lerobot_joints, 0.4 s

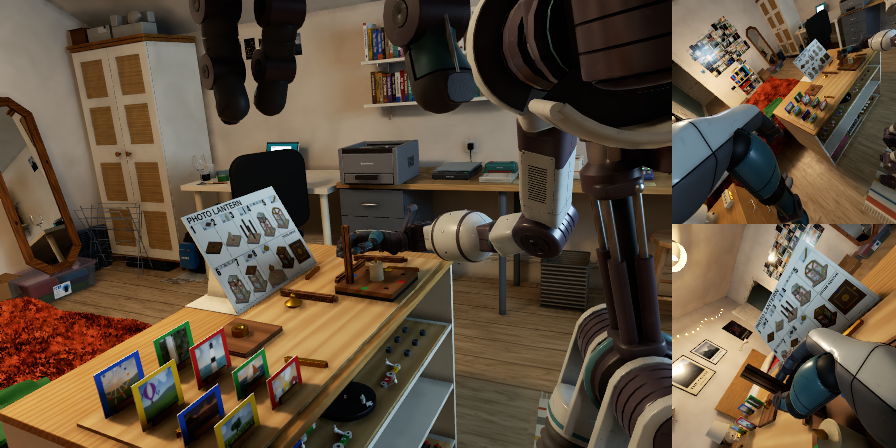R joints -5 32 40 67 125 -76 -9, 417 -650 128, 38 92 -1, 92 -38 -5, 18, tips 23 39 154, 33 77 154, 10 78 154. L joints 90 127 -56 135 132 -72 -32, 247 454 572, 0 0 -100, -71 70 0, 119, tips 22 14 152, 30 -130 154, 6 -130 154. Torso joints 559. Base. Camera 202 705 568, 17 -95 -25, -98 -16 -8
{"right_j1.pos": -5.3, "right_j2.pos": 32.4, "right_j3.pos": 39.9, "right_j4.pos": 67.1, "right_j5.pos": 125.3, "right_j6.pos": -76.3, "right_j7.pos": -8.6, "right_grip.pos": 15, "right_thumb_x.pos": 22.7, "right_thumb_y.pos": 39.5, "right_thumb_z.pos": 153.8, "right_index_x.pos": 33.0, "right_index_y.pos": 76.8, "right_index_z.pos": 154.3, "right_middle_x.pos": 10.0, "right_middle_y.pos": 78.0, "right_middle_z.pos": 154.5, "left_j1.pos": 89.5, "left_j2.pos": 126.7, "left_j3.pos": -56.1, "left_j4.pos": 135.1, "left_j5.pos": 132.3, "left_j6.pos": -72.2, "left_j7.pos": -32.4, "left_grip.pos": 100, "left_thumb_x.pos": 21.5, "left_thumb_y.pos": 13.7, "left_thumb_z.pos": 151.9, "left_index_x.pos": 29.9, "left_index_y.pos": -129.6, "left_index_z.pos": 153.6, "left_middle_x.pos": 5.8, "left_middle_y.pos": -130.2, "left_middle_z.pos": 154.5, "t1.pos": 558.9, "forward.pos": 0.0, "left.pos": 0.0, "turn_left.pos": 0.0}

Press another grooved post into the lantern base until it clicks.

{"right_j1.pos": -4.8, "right_j2.pos": 33.4, "right_j3.pos": 40.3, "right_j4.pos": 64.9, "right_j5.pos": 125.6, "right_j6.pos": -77.7, "right_j7.pos": -9.1, "right_grip.pos": 28, "right_thumb_x.pos": 22.2, "right_thumb_y.pos": 30.3, "right_thumb_z.pos": 152.8, "right_index_x.pos": 33.0, "right_index_y.pos": 85.1, "right_index_z.pos": 154.3, "right_middle_x.pos": 9.0, "right_middle_y.pos": 84.6, "right_middle_z.pos": 154.4, "left_j1.pos": 89.5, "left_j2.pos": 126.7, "left_j3.pos": -56.0, "left_j4.pos": 135.2, "left_j5.pos": 132.3, "left_j6.pos": -72.2, "left_j7.pos": -32.4, "left_grip.pos": 100, "left_thumb_x.pos": 21.5, "left_thumb_y.pos": 13.7, "left_thumb_z.pos": 151.9, "left_index_x.pos": 29.9, "left_index_y.pos": -129.6, "left_index_z.pos": 153.6, "left_middle_x.pos": 5.8, "left_middle_y.pos": -130.1, "left_middle_z.pos": 154.5, "t1.pos": 558.8, "forward.pos": -0.2, "left.pos": 0.0, "turn_left.pos": 0.0}
